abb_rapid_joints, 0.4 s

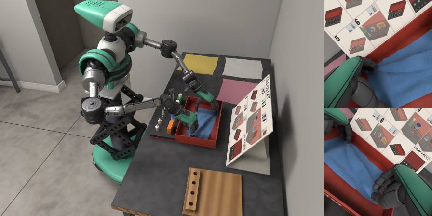R joints 73 71 -69 104 68 -53 31, 560 -298 60, 1 9 -100, 99 12 2, 5, tips 15 37 124, 21 57 125, 4 57 125, -12 57 122, -27 59 109. L joints 84 3 -85 65 44 -64 65, 621 -113 27, 2 -9 -100, -99 10 -3, 92, tips 15 7 124, 21 -99 126, 4 -102 125, -12 -98 122, -28 -99 105. Torso joints 233. Base. Camera 722 -1254 975, -23 74 -63, 96 26 -5
T_ROB_R: MoveAbsJ [72.7,71.3,-68.7,104.4,67.5,-53.1,31.2], vmax, fine, tool0;
T_ROB_R: g_MoveTo 4.7;
T_ROB_R: Set_thumb [15.2,37.1,124.3];
T_ROB_R: Set_index [21.2,56.6,124.9];
T_ROB_R: Set_middle [4.0,56.9,125.1];
T_ROB_R: Set_ring [-12.1,57.3,121.6];
T_ROB_R: Set_little [-27.3,59.2,109.3];
T_ROB_L: MoveAbsJ [84.2,2.9,-84.8,65.0,43.7,-64.2,65.3], vmax, fine, tool0;
T_ROB_L: g_MoveTo 91.8;
T_ROB_L: Set_thumb [15.5,6.7,123.5];
T_ROB_L: Set_index [21.3,-98.6,125.5];
T_ROB_L: Set_middle [3.6,-101.6,124.8];
T_ROB_L: Set_ring [-12.3,-98.2,122.1];
T_ROB_L: Set_little [-27.8,-98.9,105.2];
Set_torso [232.8];
Set_base [0.0,0.0,0.0];

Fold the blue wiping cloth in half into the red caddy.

T_ROB_R: MoveAbsJ [72.4,71.4,-68.8,105.1,65.4,-52.9,34.0], vmax, fine, tool0;
T_ROB_R: g_MoveTo 5.0;
T_ROB_R: Set_thumb [15.3,36.7,124.4];
T_ROB_R: Set_index [21.2,56.7,124.9];
T_ROB_R: Set_middle [4.0,57.0,125.1];
T_ROB_R: Set_ring [-12.1,57.4,121.6];
T_ROB_R: Set_little [-27.2,59.2,109.3];
T_ROB_L: MoveAbsJ [84.3,2.7,-84.6,64.5,44.1,-64.3,64.9], vmax, fine, tool0;
T_ROB_L: g_MoveTo 87.1;
T_ROB_L: Set_thumb [14.8,0.9,125.2];
T_ROB_L: Set_index [21.3,-97.0,125.6];
T_ROB_L: Set_middle [3.8,-100.1,125.9];
T_ROB_L: Set_ring [-12.3,-96.8,121.6];
T_ROB_L: Set_little [-27.8,-96.9,106.2];
Set_base [0.2,0.0,0.0];
